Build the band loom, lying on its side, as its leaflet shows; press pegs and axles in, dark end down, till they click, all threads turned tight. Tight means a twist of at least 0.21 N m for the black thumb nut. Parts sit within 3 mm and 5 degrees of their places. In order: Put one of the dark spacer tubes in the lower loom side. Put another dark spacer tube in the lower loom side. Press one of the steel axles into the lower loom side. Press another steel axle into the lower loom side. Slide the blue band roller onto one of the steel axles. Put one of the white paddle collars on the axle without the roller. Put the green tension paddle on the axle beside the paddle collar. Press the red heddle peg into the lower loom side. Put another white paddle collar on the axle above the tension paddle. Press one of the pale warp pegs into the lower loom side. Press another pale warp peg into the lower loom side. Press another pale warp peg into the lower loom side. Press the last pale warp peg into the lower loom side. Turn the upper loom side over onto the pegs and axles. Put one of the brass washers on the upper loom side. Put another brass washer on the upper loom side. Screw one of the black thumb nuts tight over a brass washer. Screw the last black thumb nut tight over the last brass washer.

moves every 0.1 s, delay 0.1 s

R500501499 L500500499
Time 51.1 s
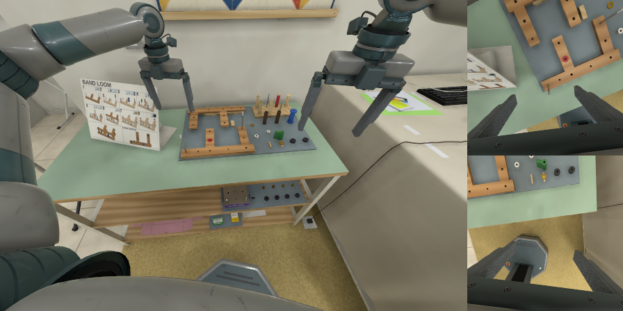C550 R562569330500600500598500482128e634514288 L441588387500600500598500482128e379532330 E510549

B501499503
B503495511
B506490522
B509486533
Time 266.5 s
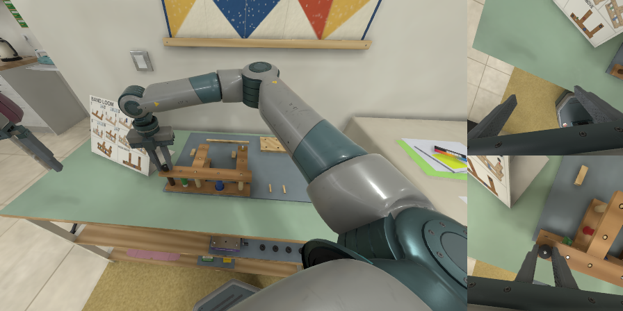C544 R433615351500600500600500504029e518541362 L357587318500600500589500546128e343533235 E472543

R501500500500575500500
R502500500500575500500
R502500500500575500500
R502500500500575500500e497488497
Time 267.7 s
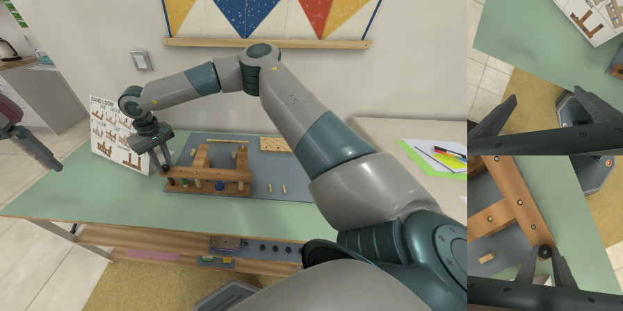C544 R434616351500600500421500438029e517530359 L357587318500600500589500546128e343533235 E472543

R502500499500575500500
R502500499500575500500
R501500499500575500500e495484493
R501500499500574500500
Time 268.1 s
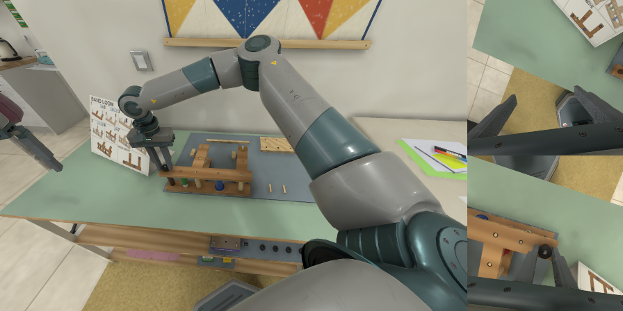C544 R434616351500600500401500514029e516526357 L357587318500600500589500546128e343533235 E472543

R501500499500571500500
R501500499500552500500
R501500499500531500500
hold
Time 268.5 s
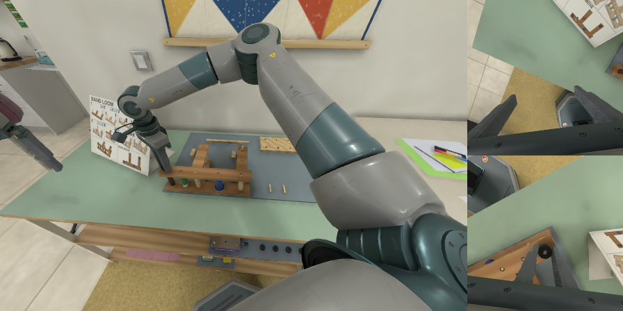C544 R434615351500600500426500567029e514522356 L357587318500600500589500546128e343533235 E472543

hold
hold
hold
R501500499500500500513
hold
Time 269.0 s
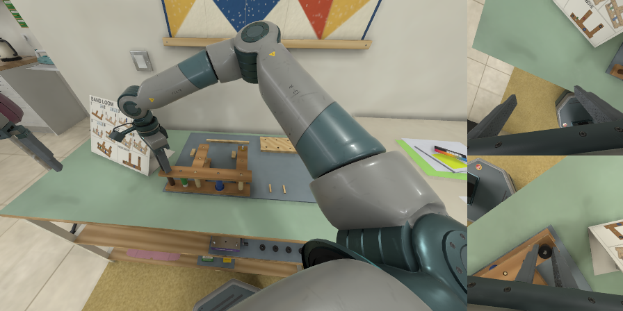C544 R434615351500600500431500572029e514521355 L357587318500600500589500546128e343533235 E472543

hold
hold
R501501500500496500500
R501501500500478500500
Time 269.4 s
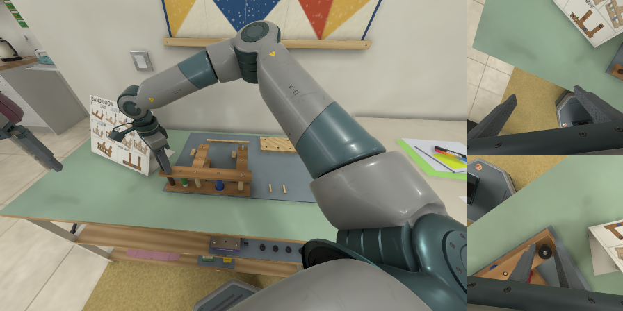C544 R434615351500600500431500572042e514521355 L357587318500600500589500546128e343533235 E472543

R501501499500456500500
R502500499500438500500
R502500499500430500500e504514506
R502500500500427500500
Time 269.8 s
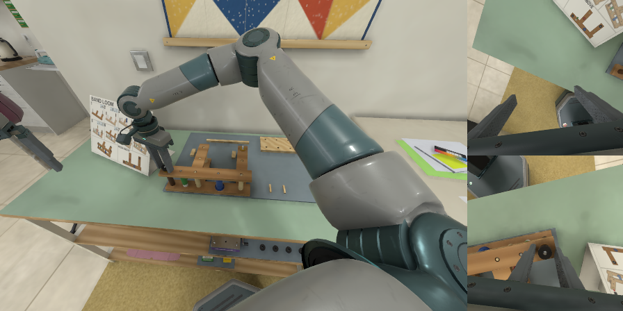C544 R434615351500600500403500525042e515525357 L357587318500600500589500546128e343533235 E472543

R501501500500426500500
R501501500500426500500
R501501500500425500500
R501501499500425500500
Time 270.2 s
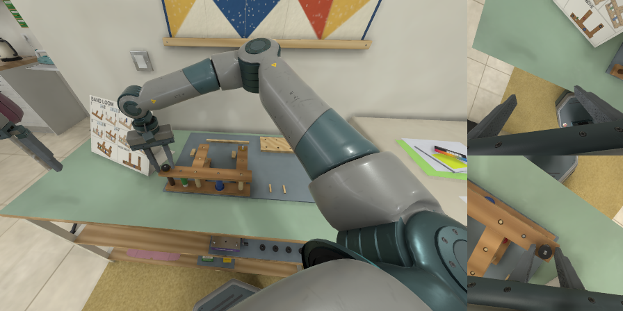C544 R434615351500600500414500448042e516530359 L357587318500600500589500546128e343533235 E472543

R501501499500425500500e503513504
R501500499500426500500
R501500500500426500500
R501500500500426500500
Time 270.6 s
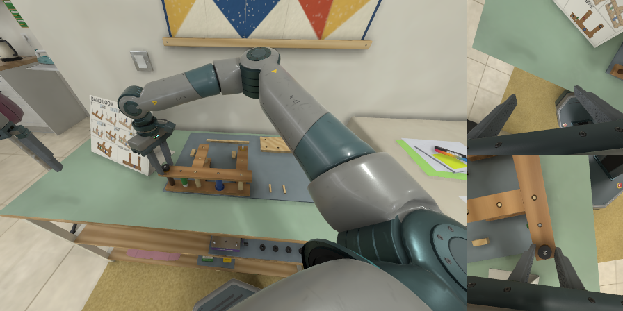C544 R433615351500600500478500402042e517534360 L357587318500600500589500546128e343533235 E472543

R502501500500425500500e502511503
R501501500500425500500
R501500500500425500500
R501500499500425500500
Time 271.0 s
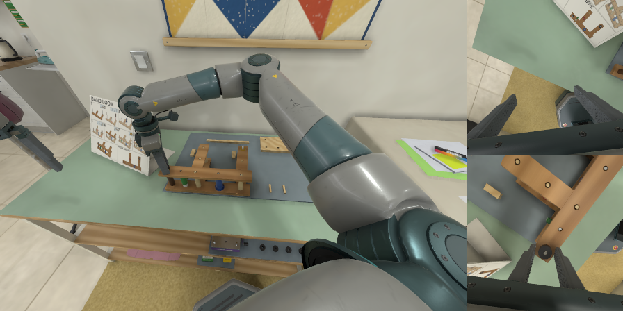C544 R434615351500600500555500417042e517537361 L357587318500600500589500546128e343533235 E472543

R501501499500426500500e502509502
R501501499500426500500
R502500499500426500500
R501501499500425500500
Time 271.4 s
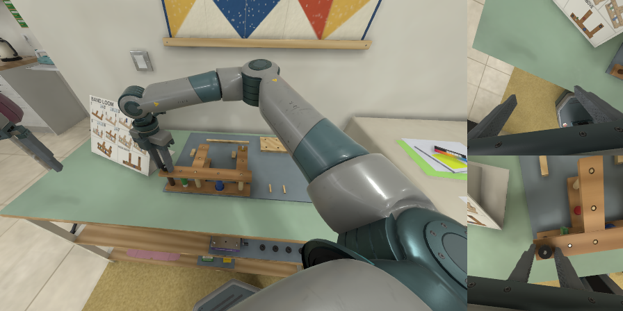C544 R434616351500600500598500482042e518540361 L357587318500600500589500546128e343533235 E472543

R501500500500425500500e501506501
R501501500500425500500
R501500500500425500500
R501500499500425500500
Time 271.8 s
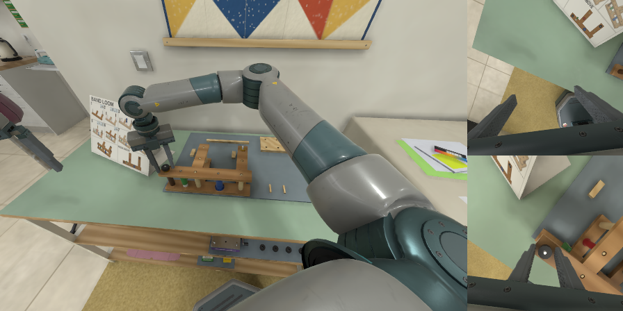C544 R434615351500600500581500559042e518542362 L357587318500600500589500546128e343533235 E472543

R501500499500429500500
R502501499501448500500
R502501500501470500500
hold
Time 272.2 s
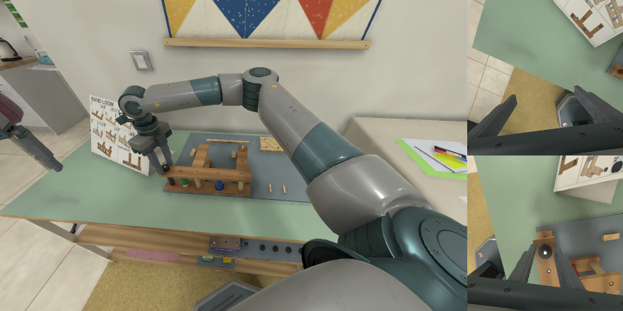C544 R434616351500600500534500594042e518544362 L357587318500600500589500546128e343533235 E472543

R501500500500496500460
R501500499500499500460
R501500499500500500469
hold
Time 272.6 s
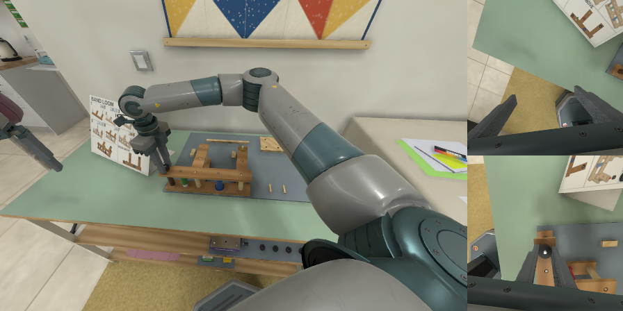C544 R434615351500600500528500596027e518544362 L357587318500600500589500546128e343533235 E472543

R501500499500504500500
R501500499500522500500e499495499
R501500499500545500500
R501501499500562500500
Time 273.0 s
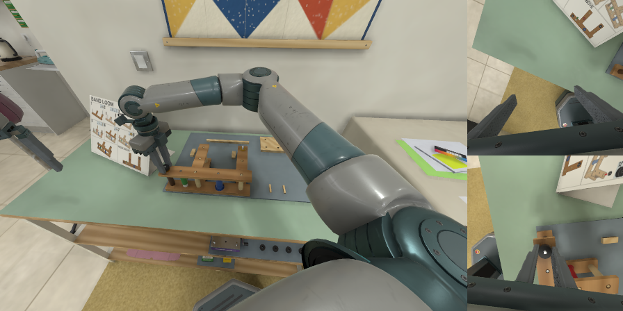C544 R434615351500600500538500592027e518544362 L357587318500600500589500546128e343533235 E472543

R501501500500571500500
R501501500500574500500
R501500500500575500500e500492499
R501500500500576500500
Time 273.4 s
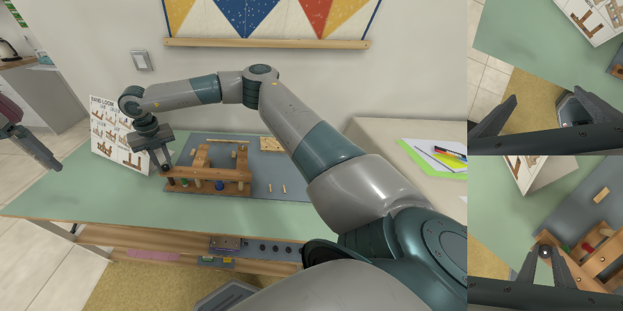C544 R434615351500600500595500533027e518542362 L357587318500600500589500546128e343533235 E472543

R501500500500576500500
R501500500500576500500
R501501500500576500500e500490498
R501501500500576500500
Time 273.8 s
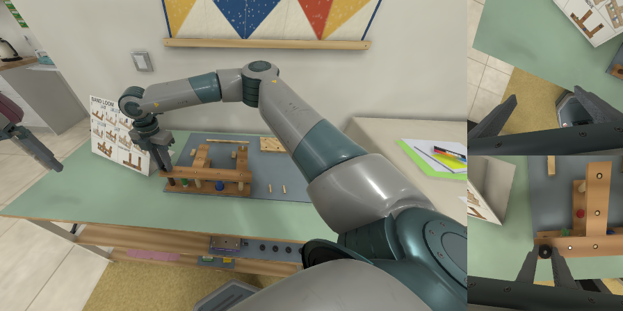C544 R433616351500600500588500453027e517540361 L357588318500600500589500546128e343533235 E472543

R502501500500576500500
R502501500500576500500
R502501500500576500500
R502501499500576500500e498488497
